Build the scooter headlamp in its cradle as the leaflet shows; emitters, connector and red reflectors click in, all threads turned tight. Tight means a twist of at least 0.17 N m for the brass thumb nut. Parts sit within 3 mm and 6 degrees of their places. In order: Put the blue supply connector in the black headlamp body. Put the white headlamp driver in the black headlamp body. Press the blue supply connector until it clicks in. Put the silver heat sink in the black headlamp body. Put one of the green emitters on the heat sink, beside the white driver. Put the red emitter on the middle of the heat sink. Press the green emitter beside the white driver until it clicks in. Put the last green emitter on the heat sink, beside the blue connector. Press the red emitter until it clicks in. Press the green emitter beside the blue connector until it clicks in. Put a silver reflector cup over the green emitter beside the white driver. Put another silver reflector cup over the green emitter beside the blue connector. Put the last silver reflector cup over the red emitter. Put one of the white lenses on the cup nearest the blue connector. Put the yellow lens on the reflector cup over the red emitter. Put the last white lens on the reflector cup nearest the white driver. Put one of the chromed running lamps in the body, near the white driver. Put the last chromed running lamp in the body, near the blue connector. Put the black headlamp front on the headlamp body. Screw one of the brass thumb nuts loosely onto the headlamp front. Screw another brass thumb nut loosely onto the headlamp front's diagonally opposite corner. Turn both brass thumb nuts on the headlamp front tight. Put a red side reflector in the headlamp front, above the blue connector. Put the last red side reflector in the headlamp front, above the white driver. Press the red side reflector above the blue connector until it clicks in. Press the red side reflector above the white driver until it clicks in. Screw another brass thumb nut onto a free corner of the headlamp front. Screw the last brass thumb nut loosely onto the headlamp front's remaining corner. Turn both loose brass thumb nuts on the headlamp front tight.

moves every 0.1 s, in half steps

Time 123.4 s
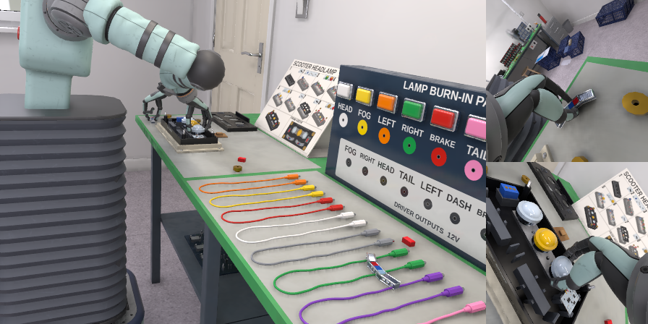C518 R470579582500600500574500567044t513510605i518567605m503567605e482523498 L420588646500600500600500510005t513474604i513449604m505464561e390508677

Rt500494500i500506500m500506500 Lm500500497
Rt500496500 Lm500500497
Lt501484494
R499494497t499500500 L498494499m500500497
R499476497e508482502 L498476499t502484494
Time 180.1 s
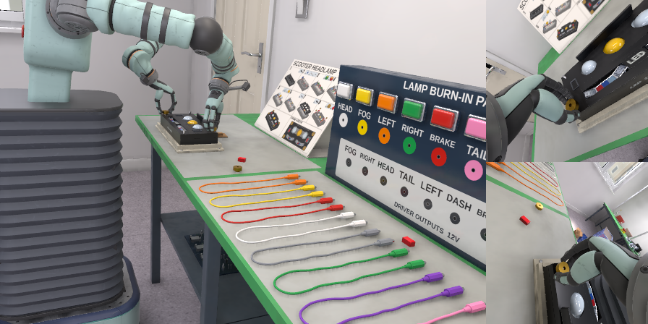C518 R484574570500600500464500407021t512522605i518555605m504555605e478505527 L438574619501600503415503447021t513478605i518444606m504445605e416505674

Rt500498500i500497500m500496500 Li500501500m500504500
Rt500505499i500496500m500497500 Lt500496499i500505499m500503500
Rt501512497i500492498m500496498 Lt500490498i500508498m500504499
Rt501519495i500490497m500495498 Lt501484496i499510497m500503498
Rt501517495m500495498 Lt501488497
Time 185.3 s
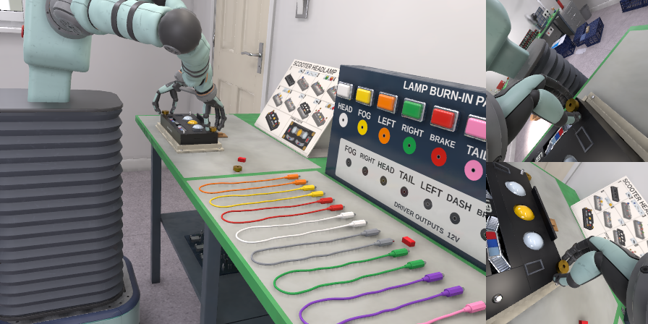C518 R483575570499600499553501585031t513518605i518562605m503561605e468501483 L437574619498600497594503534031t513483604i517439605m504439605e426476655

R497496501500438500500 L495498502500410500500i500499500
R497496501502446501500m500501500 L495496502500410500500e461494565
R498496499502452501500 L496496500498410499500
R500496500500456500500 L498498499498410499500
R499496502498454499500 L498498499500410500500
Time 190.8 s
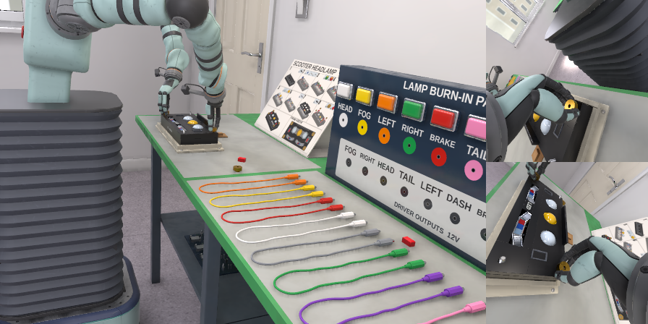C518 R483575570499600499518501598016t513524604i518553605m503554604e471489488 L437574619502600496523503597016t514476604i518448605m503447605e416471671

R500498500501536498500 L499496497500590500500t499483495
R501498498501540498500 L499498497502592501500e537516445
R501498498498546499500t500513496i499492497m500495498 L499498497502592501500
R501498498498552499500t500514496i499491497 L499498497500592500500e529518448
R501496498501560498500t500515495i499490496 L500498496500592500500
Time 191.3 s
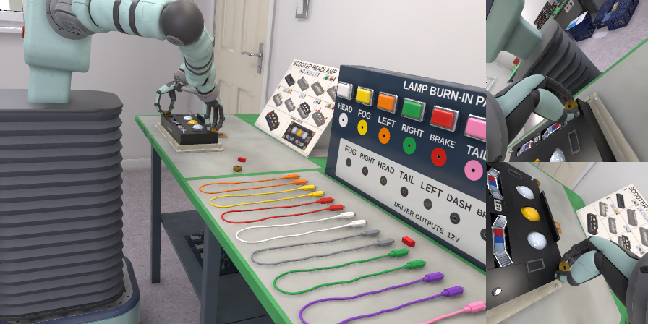C518 R483575570499600499555501583016t513524604i518553605m503554604e469498484 L437574620498600496589503545016t514476604i518448605m503447605e425474656

R501498498501568498500 L500498496501592498500
R501498498500576500500e512536536 L498498495501592498500
R501498498498574499500 L498498495502582501500
R501498498498562499500 L498498495502564501500
R499496497498542499500 L498498495500540500500
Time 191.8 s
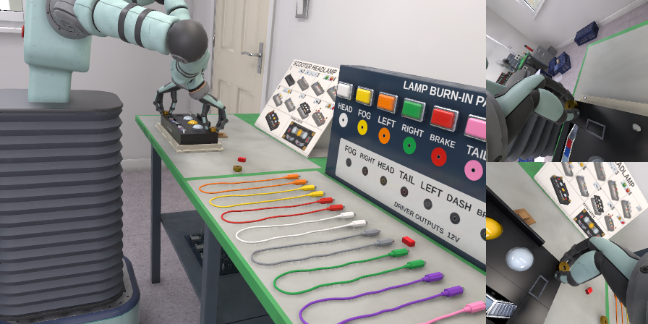C518 R483575571499600501592501538016t513524604i518552605m503553604e472508491 L438575620496600499597504475016t514476604i518448605m503447605e430473639

Lt498484495m501506498
R499498497498504499500 L496498495500504500500
hold
hold
R498496499500500500500
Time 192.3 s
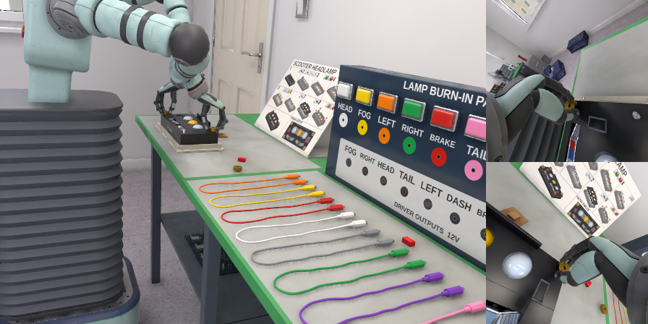C518 R484575571499600501597500525016t513524604i518552604m503553604e472509493 L438574620496600500593504462016t513476604i518448605m504447605e430473637

hold
hold
hold
R497498496498498499500t500510497i500495498m500497499 L496498495498498499500t499490497i499506498m500504498
R497498496497496501500t500502500i500499500m500499500 L497498496498496499500t500498500i500501500m500501500
R497496496497488501500t500499500i500501500m500501500 L497498496500490500500t500501500i500499500m500499500
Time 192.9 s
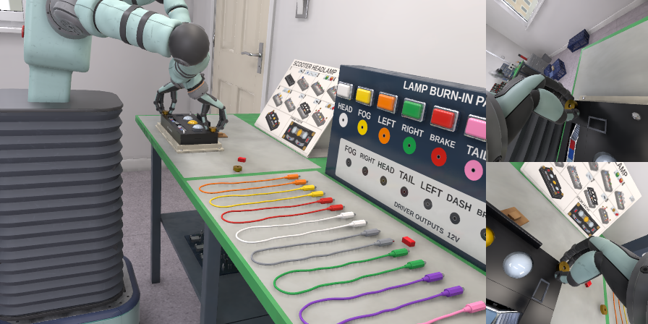C518 R483575571499600501596500527018t513523604i518553605m503554605e472509493 L438574620496600499593503464018t513477605i518447605m504446605e430473638

R499496497498476499500t500498500i500501500m500502500 L496498495500482500500t500502500i500499500m500498500
R497498496500458500500t499498500i500502500m500502500 L497498498500468500500t500502500i500498500m500498500
R497498498499440502500t499498500i500502500m500503500 L497498498500450500500t500502500i500498500m500497500
R496498500499422502500t499495500i500506500m500506500 L497498498500432500500t500506500i500493500m500493500
R495498502500412500500t500496500i499507500e493454476 L497498501498418499500t500505500i499492500m500494500
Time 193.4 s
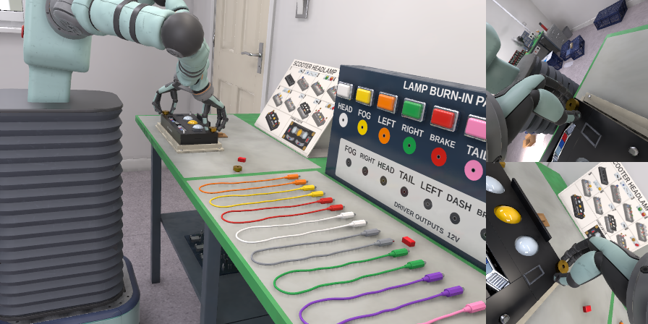C518 R484575570499600500576501565025t513520605i518557605m503557604e469503485 L438575619496600498600504501025t513480605i519443605m504442605e429475646

R495498502500418500500i499507500 L496498503498410499500i499494500
R497498501499430502500t500499500i500503500m501502501 L496498503500410500500t499501500i499498500
R497496501500440500500 L495496502500410500500
R497494501502450501500i500499500 L496496500498410499500e462492564
R496496500502456501500 L496496500498410499500
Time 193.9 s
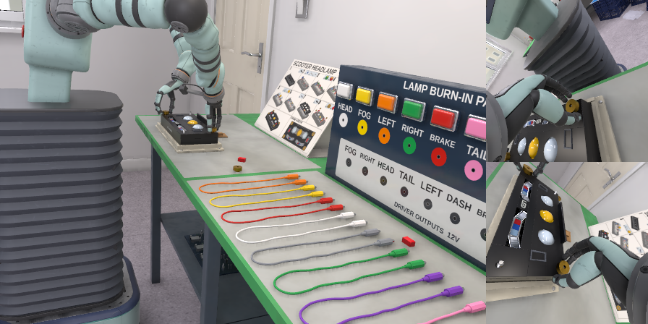C518 R483575570499600500519501598033t513517605i518563605m504562605e471491486 L438574619500600496558503582033t512483605i518438605m504438605e420475666

R498496499500460500500 L497498501500412500500
R500498500498460499500 L498498499500412500500
R497498501498454499500 L498496499500412500500
R495498502500438500500 L498496499498412499500
R496496500502422501500 L498498499499416497500
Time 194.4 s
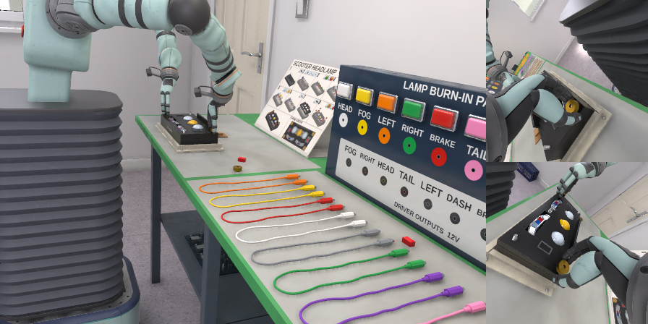C518 R483575570500600499471501596033t513517605i518562605m504562605e472492490 L437574619502600497477503597033t512483605i518438605m504438605e410473679

R497496498502406501500 L498498499501420498500
R496496500500394500500e520536562 L498498499501424498500
R497496501500390500500 L499498502501424498500
R499496502500388500500 L499498502501424498500e489544519
R498496499498386499500 L500498500501420498500
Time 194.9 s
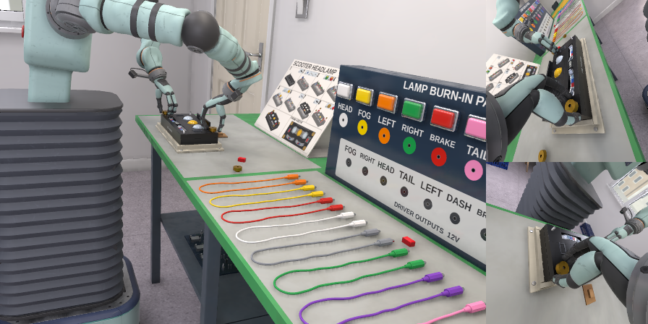C518 R483574570500600501403500526033t513517605i518562605m504562605e477502505 L438575619503600500417502556033t512483605i518438605m504438605e404481686

R498498499497388498500e512502594 L500498500499416497500e512556495
R498498499497388496500 L498496499501412498500
R499496497499388497500 L501496498501412498500
R501496498498388499500 L501498498501412498500e543558455
R501498498497390496500 L502498497501414498500
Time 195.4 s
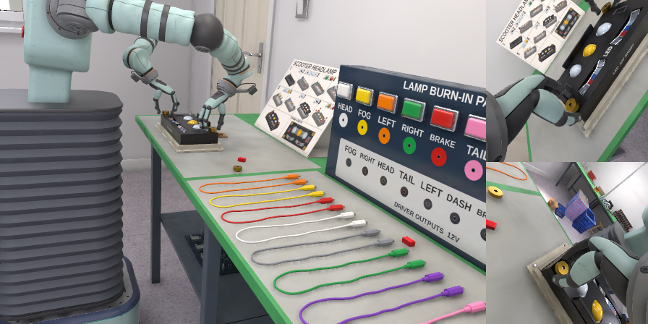C518 R484574570499600501430500429033t513517605i518562605m504562605e478502524 L438574619502600502403502476033t512483605i518438605m504438605e411497681

R499498497497410496500 L502496497503428499500
R498496499499436497500 L499498497503450499500e523532467
R500496500499466497500 L499498497503474499500e508526486
hold
L500496500501498498500
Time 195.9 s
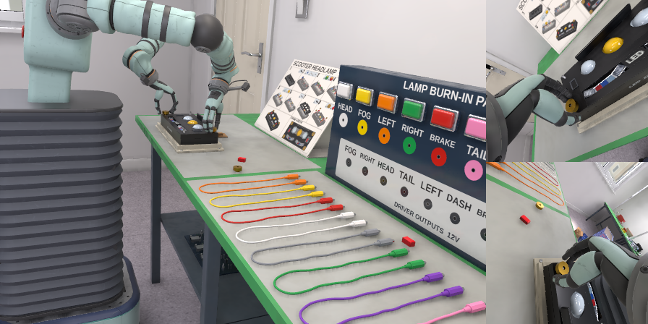C518 R484574570500600500464501407033t513517605i518562605m504562605e478503527 L438574619501600503415502447033t512483605i518438605m504438605e416504674

hold
R498498499500500500500 L498498499
hold
Rt500503500i500498500m500497500 Lt500496500i500503500m500503500
Rt500509500i500493500m500495500 Lt500494500i500508500m500509500
Rt500505500i500490500m500495500 Lt500494500i500510500m500505500
Rt500505500i500496500m500495500 Lt500494500i500505500m500506500
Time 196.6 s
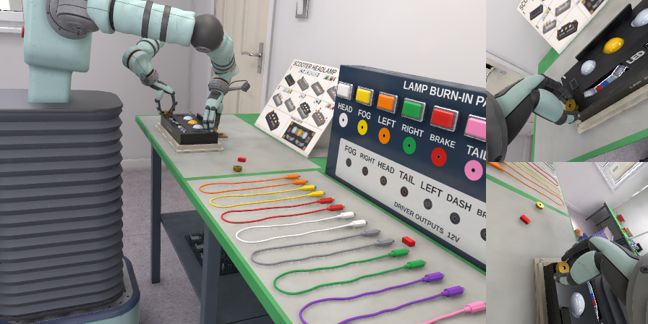C518 R484575570500600500464500407023t513521605i518557605m504558605e478503528 L438574619501600504415503447022t513479605i518444606m504444606e417504674

Rt500499500i500496500m500495500 Lt500495500i500504500m500505500
Rt500503499i500499499m500499499 Lt500496499i500503499m500502499
Rt500509498i500495499m500499499 Lt501490497i500508498m500503499
Rt501514496i500493498m500498498 Lt501488496i500509497m500503498
R497496498500504500500 L498498499500502500500
R497496498500528500500t501513496i500492498m500497499 L498498499500510500500t501487496i499509497m500505498
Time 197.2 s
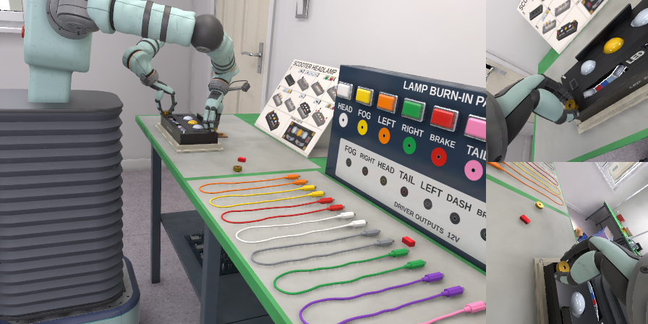C518 R484575570500600500463500407018t513523604i518554605m504554604e478503527 L438575619501600504415503447018t513477604i518447605m503446605e417504674

R497496498500556500500t501514496i499491497m500496499 L498496499500520500500
R497496498500582500500t501512497i499492498 L498496499500540500500i499508498
R497496498500600500500t501511497i499493498m500497499 L497498498500560500500t501485496i499509498e461484545
R497496501500608500500 L497498498498572499500t501483495i499510497m500505498
R497498501500610500500m500497499e502498444 L498496499498578499500t501482494i499511496e456454546
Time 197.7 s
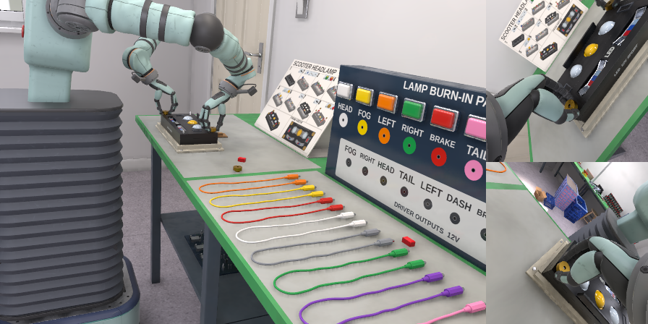C518 R484575570500600499408500461017t513524604i518553605m504554605e478502521 L438575619502600503401502487016t513476604i517448605m503447605e409501683

R497498501500610500500 L497496501500580500500i500511496m501506498
R497498501500610500500 L497496501500578500500t500482494e467446527
R497496501503608499500m500496499 L498496499498572499500
R497498501503608499500t502513496i499492497e482486417 L500496500498568499500e490448506
R498498499502606501500t502515496i499491497m500495498 L500496500500566500500
